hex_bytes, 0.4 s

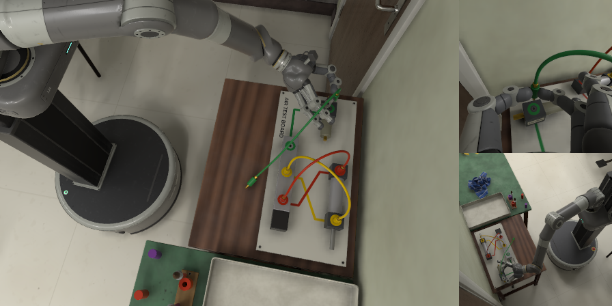R 282 882 498, 83 33 -45, -48 0 -88, 8, tips 0 -18 158, 30 91 178, 0 14 161, -30 90 178. Camera 1008, -3 94 34, 100 3 0

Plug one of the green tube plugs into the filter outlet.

7718018267F78057E6FFF8008008008008097F38008008008008227F6
